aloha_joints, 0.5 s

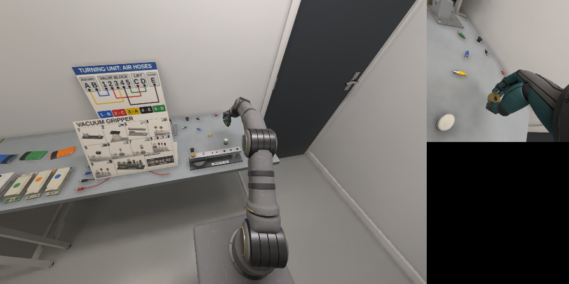R joints 14 50 2 57 20 40 -37, 678 -87 961, 1 0 -100, 98 20 1, 21, tips 13 22 104, 18 55 105, 3 56 105. Torso joints 545. Base. Camera 19 142 1518, 68 -15 -72, -21 -98 0
[0.249, 0.878, 0.038, 0.991, 0.353, 0.698, -0.639, 0.26, 0.013, 0.022, 0.104, 0.018, 0.055, 0.105, 0.003, 0.056, 0.105, 0.545, 0.000, 0.000, 0.000]

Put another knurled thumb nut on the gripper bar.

[0.356, 0.838, 0.232, 1.033, 0.388, 0.871, -1.041, 0.08, 0.014, 0.034, 0.101, 0.017, 0.046, 0.103, 0.003, 0.051, 0.104, 0.545, 0.000, 0.000, 0.000]
